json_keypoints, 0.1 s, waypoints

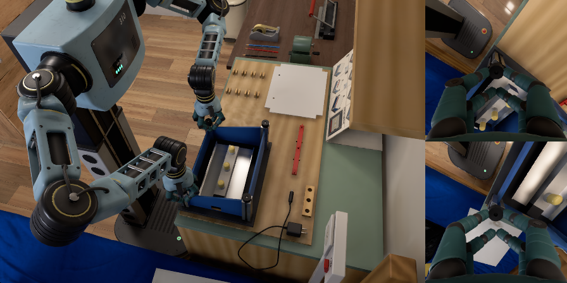R 301 -204 920, 0 0 -100, 88 48 0, 18, tips 18 -17 131, 19 17 131, -19 8 127, -19 -8 127. L 306 76 920, 1 0 -100, 81 59 1, 18, tips 19 18 130, 19 -17 130, -19 -6 127, -19 7 127. Base. Camera 588 -615 1793, -23 56 -79, 96 27 -9
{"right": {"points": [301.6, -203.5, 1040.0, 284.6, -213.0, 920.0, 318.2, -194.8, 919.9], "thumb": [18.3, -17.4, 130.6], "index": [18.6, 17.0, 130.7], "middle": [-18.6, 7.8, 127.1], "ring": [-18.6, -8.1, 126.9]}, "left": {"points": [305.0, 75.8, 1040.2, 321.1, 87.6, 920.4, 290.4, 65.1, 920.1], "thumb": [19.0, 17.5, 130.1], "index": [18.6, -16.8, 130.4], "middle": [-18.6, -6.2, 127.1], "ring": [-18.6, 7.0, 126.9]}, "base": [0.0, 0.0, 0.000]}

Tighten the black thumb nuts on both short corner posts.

{"right": {"points": [286.8, -205.3, 1040.3, 275.4, -202.7, 920.3, 298.3, -209.5, 920.4], "thumb": [18.3, -8.2, 127.6], "index": [18.6, 4.0, 125.7], "middle": [-18.6, 5.3, 126.4], "ring": [-18.6, -5.5, 126.4]}, "left": {"points": [289.7, 73.1, 1040.9, 302.3, 70.8, 921.0, 278.8, 75.4, 920.8], "thumb": [18.5, 7.2, 127.1], "index": [18.6, -0.9, 124.5], "middle": [-18.6, -1.7, 125.0], "ring": [-18.6, 2.4, 125.7]}, "base": [0.9, -0.3, 0.001]}
